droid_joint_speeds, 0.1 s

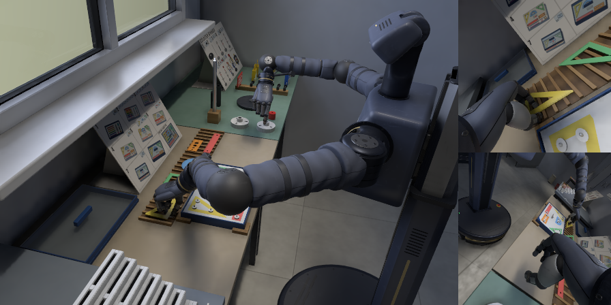R joints 79 54 -77 78 120 -89 -86, 520 -281 112, 0 0 -100, -34 94 0, 22, tips 15 21 124, 15 72 126, 6 43 74, -10 40 66, -22 39 60. L joints 93 57 -118 106 41 -56 87, 573 303 18, 4 1 -100, -97 -25 -4, 2, tips 15 -34 124, 16 -59 125, 7 -44 67, -9 -40 59, -21 -38 55. Torso joints 556. Base. Camera -28 1054 816, 40 -75 -52, -87 -49 3

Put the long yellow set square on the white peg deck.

[0.00, 0.01, 0.00, 0.02, 0.00, 0.00, 0.00, 0.78, 0.000, 0.000, 0.000, 0.000, 0.000, 0.000, 0.000, 0.000, 0.000, 0.000, 0.000, 0.000, 0.000, 0.000, 0.000, 0.08, 0.04, 0.04, 0.07, 0.09, -0.07, -0.07, 1.00, 0.000, 0.000, 0.000, 0.000, 0.000, 0.000, 0.000, 0.000, 0.000, 0.000, 0.000, 0.000, 0.000, 0.000, 0.000, 0.000, 0.000, 0.000, 0.00]
